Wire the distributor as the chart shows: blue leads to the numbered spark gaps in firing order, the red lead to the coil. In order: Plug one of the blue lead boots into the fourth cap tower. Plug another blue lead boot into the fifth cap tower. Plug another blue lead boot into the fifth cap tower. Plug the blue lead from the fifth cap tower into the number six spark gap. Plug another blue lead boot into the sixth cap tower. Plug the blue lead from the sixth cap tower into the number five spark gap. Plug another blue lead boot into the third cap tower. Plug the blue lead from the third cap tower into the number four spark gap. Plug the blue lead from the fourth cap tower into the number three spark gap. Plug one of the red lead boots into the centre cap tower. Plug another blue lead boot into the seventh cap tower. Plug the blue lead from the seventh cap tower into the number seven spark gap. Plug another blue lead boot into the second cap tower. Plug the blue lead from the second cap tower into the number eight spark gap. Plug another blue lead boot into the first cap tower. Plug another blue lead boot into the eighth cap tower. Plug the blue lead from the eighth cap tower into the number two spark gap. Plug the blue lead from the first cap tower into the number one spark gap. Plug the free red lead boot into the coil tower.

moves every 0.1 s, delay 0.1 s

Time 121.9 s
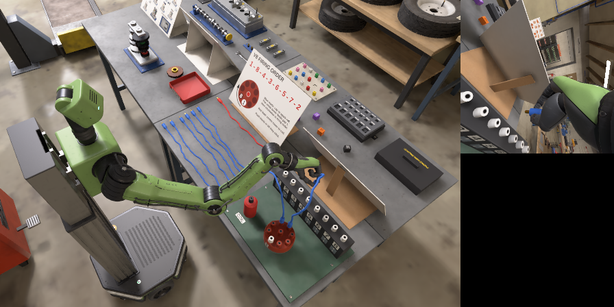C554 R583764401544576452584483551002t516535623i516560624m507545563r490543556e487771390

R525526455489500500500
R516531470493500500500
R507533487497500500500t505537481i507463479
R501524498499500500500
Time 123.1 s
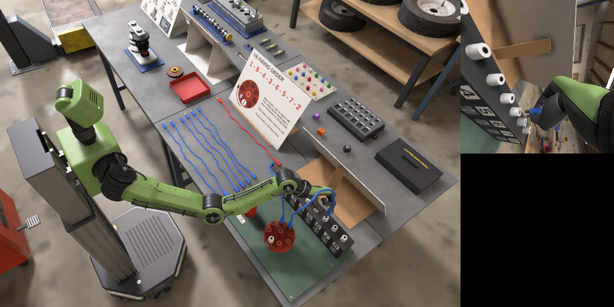C554 R592779385543569442585490552001t516536623i516561625m507545563r490543556e485773384

hold
R500500500
hold
hold
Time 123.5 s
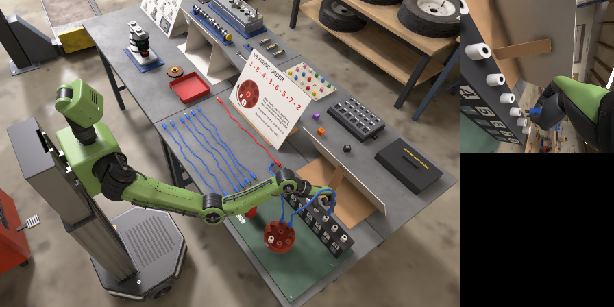C554 R592779385543569442585490552001t516536623i516561625m507545563r490543556e485773384

hold
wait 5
R499501500
R499503500
R499504500
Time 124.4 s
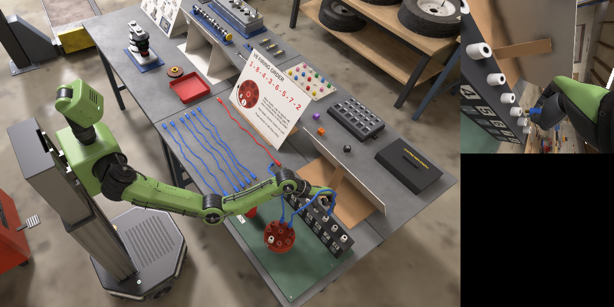C554 R591779385543569442585490552001t516536623i516561625m507545563r490543556e485773384

R499505500
R500505500
R500505500
R500505500
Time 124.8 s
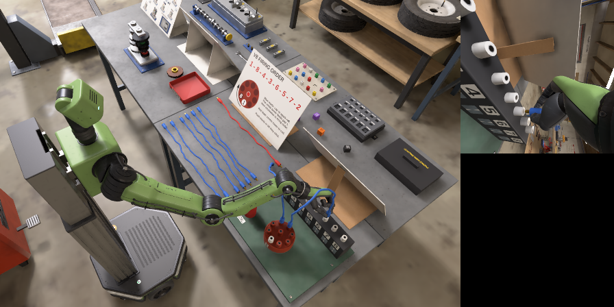C554 R591781385543569442585490552001t516536623i516561625m507545563r490543556e485775384

R500504501
R500503500
hold
R500502500
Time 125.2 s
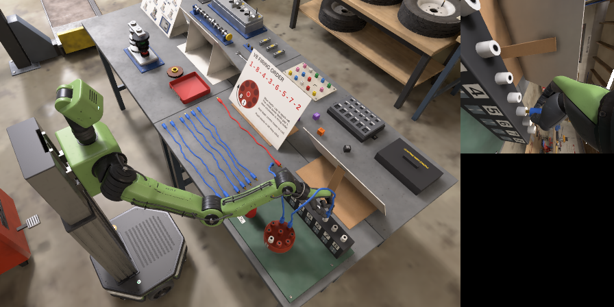C554 R591783385543569442585490552001t515537623i516561625m507545563r490543556e484775384

R501502499
hold
hold
hold
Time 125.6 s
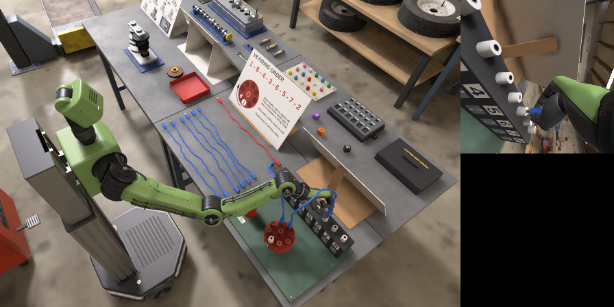C554 R591783385543569442585490552001t515537623i516561625m507545563r490543556e484775384

hold
hold
hold
hold
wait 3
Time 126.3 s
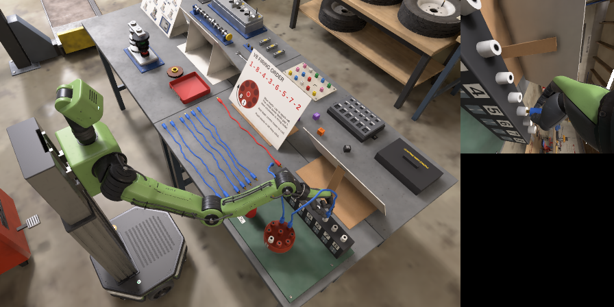C554 R591783385543569442585490552001t515537622i516561625m507545563r490543556e484775384

R500502499t505536481i508460478
R500503499
R500504499500500500500
R500504499
R500505498t506535481i509458476
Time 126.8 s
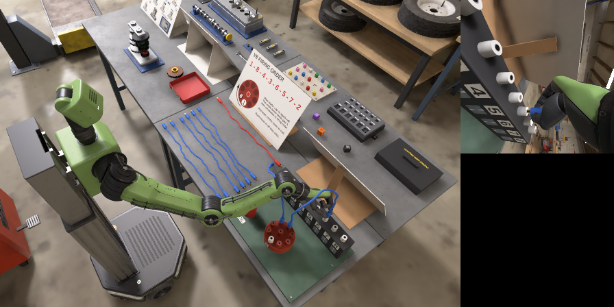C554 R591783385543569442585490552000t514538622i515563625m507545563r490543556e484776383

R500506498
hold
hold
hold
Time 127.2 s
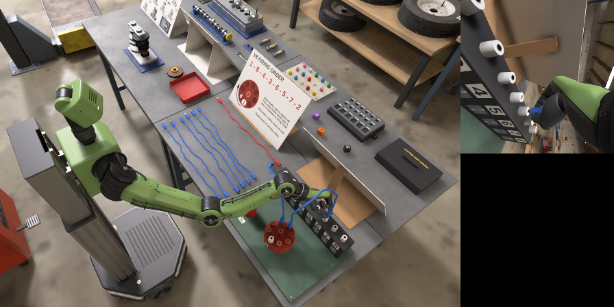C554 R591784385544569442585490552000t514539622i515563626m507545563r490543556e484776383

hold
hold
hold
hold
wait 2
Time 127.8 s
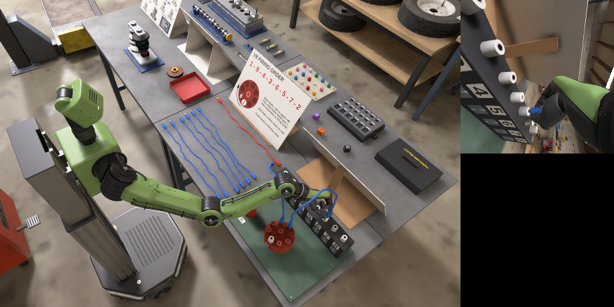C554 R591784385544569442585490552000t514539622i515563626m507545563r490543556e484776383

R500505498
R499507498
R499509497
R499511497500501501500
R499513497
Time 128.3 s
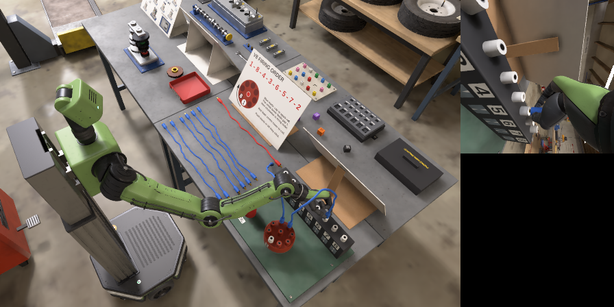C554 R591785384544569442585489552000t514540622i515564626m507545563r490543556e483777382

R499514497
R498514496
R498514495
hold
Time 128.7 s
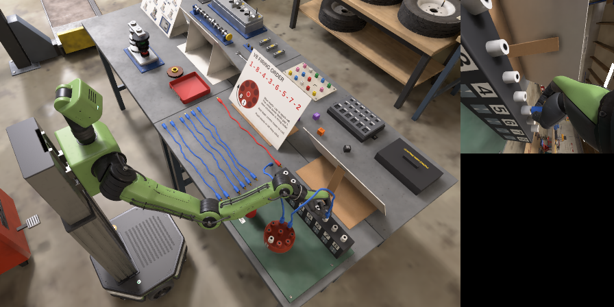C554 R590786384544568442585488551000t514543621i515567626m507545563r490543556e483779381

hold
hold
hold
hold
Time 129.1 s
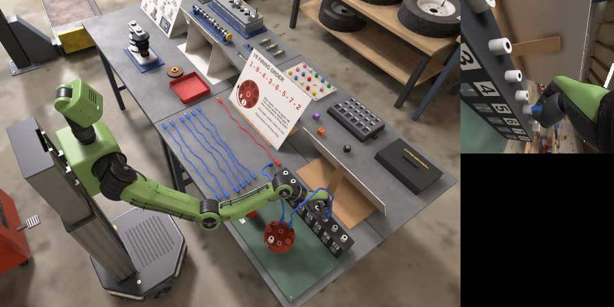C554 R590786384544568442585488551000t514543621i514568626m507545563r490543556e482779381

hold
R502505499500500501500t506529482
R504501500t504521489i507461483m500500502r500499501
R504500501500499500500t501503498i503480494m500500504r500498505
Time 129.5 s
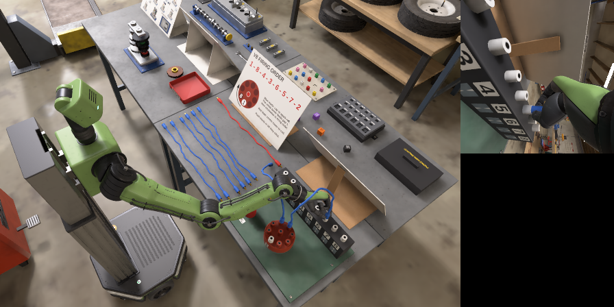C554 R590786384544569442585488551000t515542622i515566626m507545563r490543557e483778382

R504501502t500488502i501498499m500499509r500499507
R503501502t499487502i500502499m500499506r500499506
R501499503t500487502i500503500r500499505
R495486510500499500500t500493501m500500502r500498504
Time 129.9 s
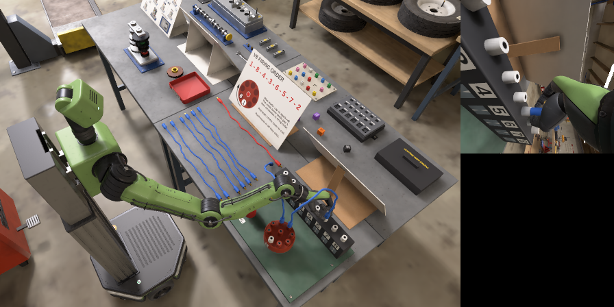C554 R591786385545569443585488552012t515528624i515566625m507544570r490541564e483778383

R487471517500498500500t500498500r500499503
R479455522499498500500t500501500m500500502r500500501
R472446523498497499500m499500502
R466440517498497498500m499500502
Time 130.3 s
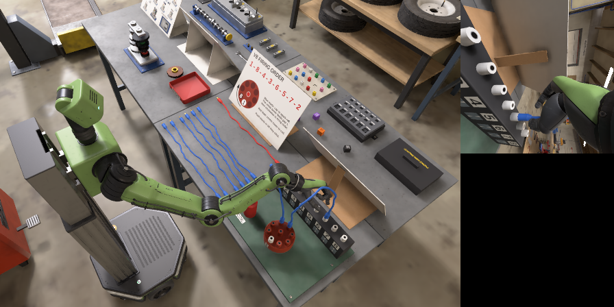C554 R585772392547568443583488555014t515526624i515567625m507543572r490540567e484777384

R461440510498498497500t500499500i500501500m500500502
R458441507499499495500t500499500
R455443507500499493500t500498500i500501500
R451446508501498492500
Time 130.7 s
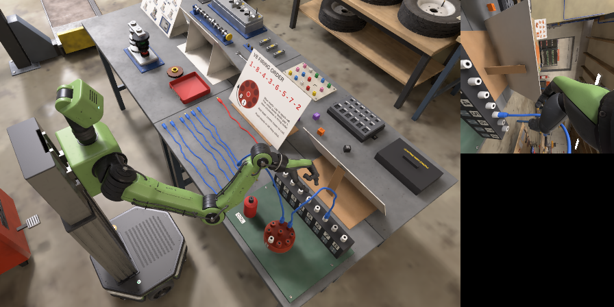C554 R567745397554562444580483558015t515525624i515568626m506543574r490540567e485774385

R448449509502498491500
R445453511504497489500
R443458515505496487500
R444465525508493487500
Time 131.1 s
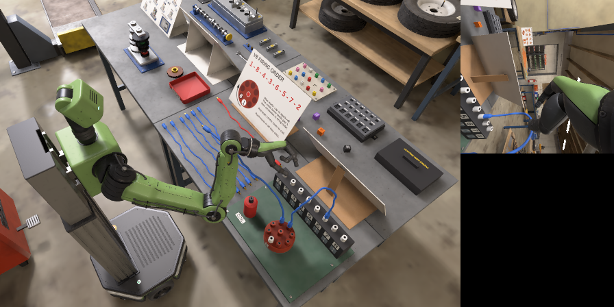C554 R545725402567555449573467560017t515524624i515569626m507543574r490540567e486771386

R446472534510489487500
R448478540512487487500
R451482539513486488500
R457486530512488490500
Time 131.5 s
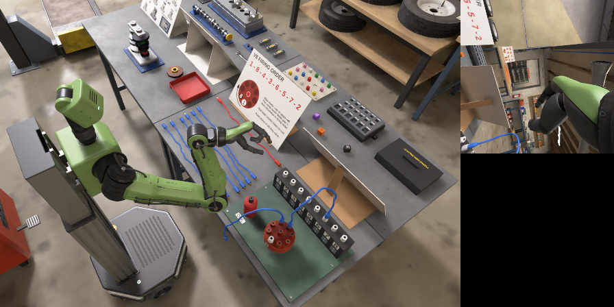C554 R524715418583547471553445564017t515524624i515569626m507543574r490540567e486772399

R465490520510491492500
R480494510507495495500
R493498504503498498500
hold
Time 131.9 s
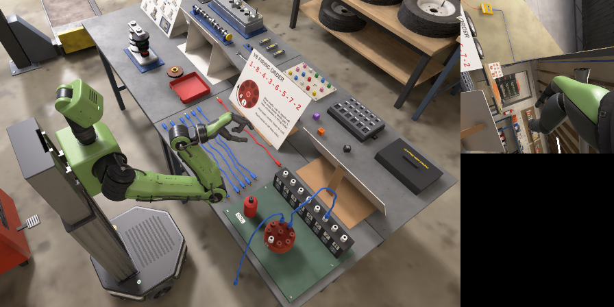C554 R515712424589542483543435562017t515524624i515569626m507543574r490540567e485773405

hold
hold
hold
hold
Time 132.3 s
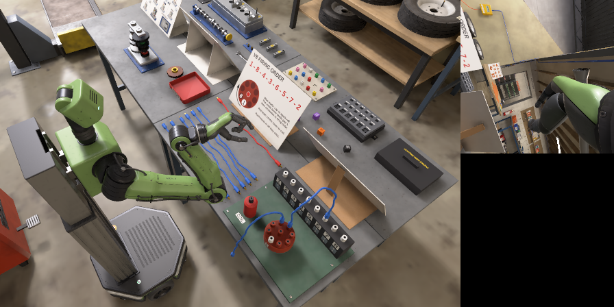C554 R515712424589542483543435563017t515524624i515569626m507543574r490540567e485773405

hold
B499500505
B497500513
B494500523
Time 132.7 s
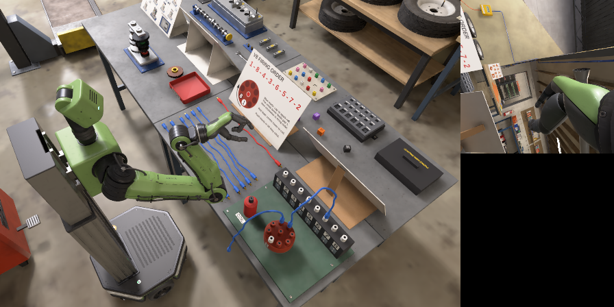C554 R515712425589542484543435563017t515524624i515569626m507543574r490540567e485773405

B492500532
B490500541
R499500501 B488499549
B486499555
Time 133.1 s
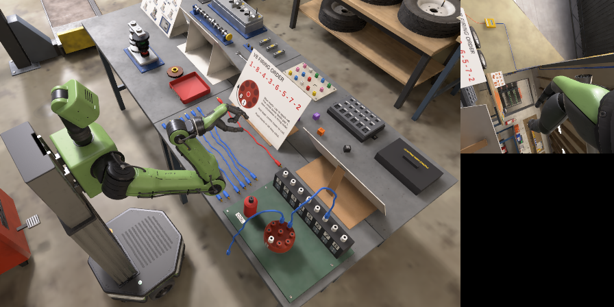C554 R511712437590542492536435567017t515524624i515569626m507543574r490540567e483773414

B485499561
R499499500500500500500 B483499566
R500500501 B482499573
B481499577
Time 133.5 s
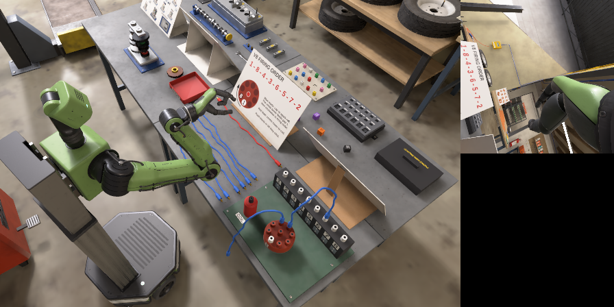C554 R498712462590543512521435573017t515524624i515569626m507543574r490540567e475773435

B480498581
B479498583
B479498585
B479498585
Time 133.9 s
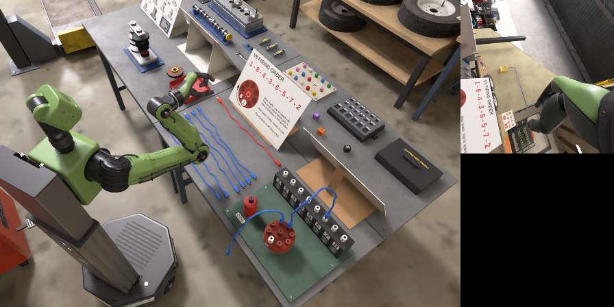C554 R480712483585543530506435576017t515524624i515569626m507543574r490540567e466773449

B479498585
B479498584
B479498582
B480498579
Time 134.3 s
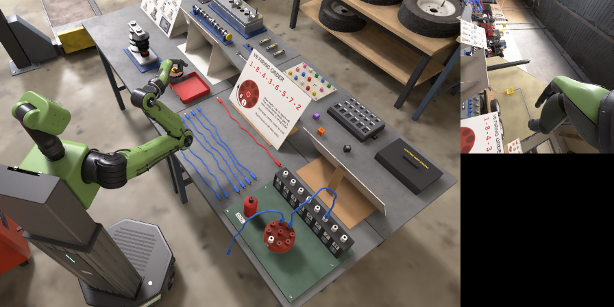C554 R454712503575543550487435575017t515524624i515569626m507543574r490540567e448773467

B481499575
B482499571
B484499566
B485499561
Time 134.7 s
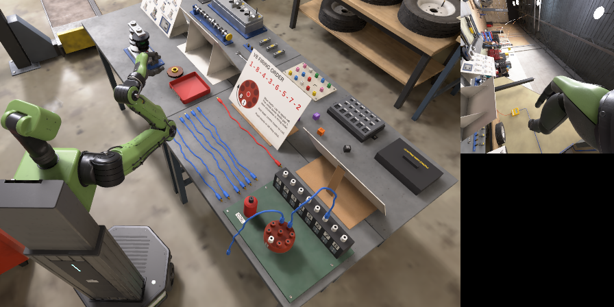C554 R428712514563543565471435570017t515524624i515569626m507543574r490540567e430773478

B487499554
B489499546
B491499538
R501500500 B492499530
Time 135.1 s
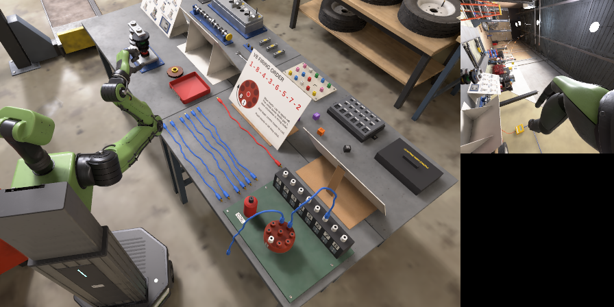C554 R409712518552542574461435565017t515524624i515569626m507543574r490540567e415773483

B494499521
B497500512
B497500504
B488500499
